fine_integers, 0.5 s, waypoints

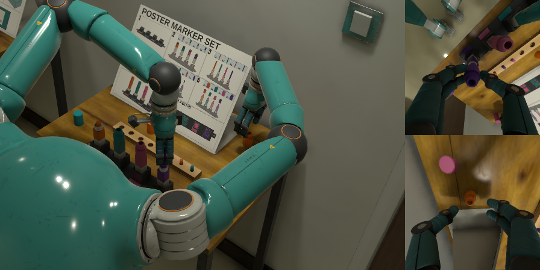R 664 -153 75, 2 7 -100, -98 17 -1, 52, tips 0 -35 145, 12 34 146, -12 34 147. L 369 -39 148, 1 0 -100, 82 57 1, 21, tips 0 21 145, 12 -18 147, -12 -17 147. Base. Camera -436 -502 1069, 67 30 -67, 47 -88 7
66424,-15283,7529,-19787,23568,665,5180,0,-3490,14541,1151,3396,14647,-1152,3403,14685,36932,-3922,14834,14544,27730,56,2122,0,2068,14524,1151,-1785,14656,-1151,-1743,14699,0,0,0

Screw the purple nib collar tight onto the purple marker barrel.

66418,-15311,7534,-19786,23571,666,5175,0,-3545,14505,1151,3441,14609,-1151,3425,14605,37076,-3980,13859,14585,27806,31,574,0,1152,14212,1152,-1151,14445,-1152,-937,14467,-15,-16,0
